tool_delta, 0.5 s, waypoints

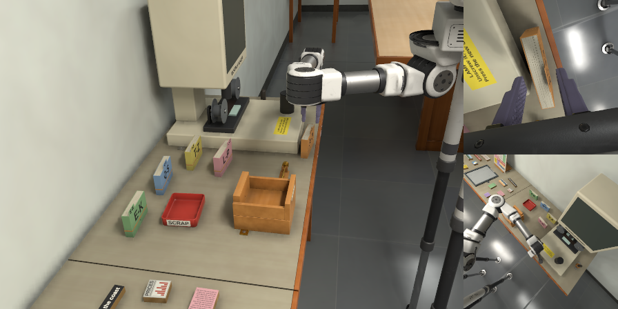R 241 701 1446, -1 100 0, 94 1 -34, 38. Base. Camera 821, -3 50 87, 100 6 0

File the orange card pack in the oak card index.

R492496541500500500500
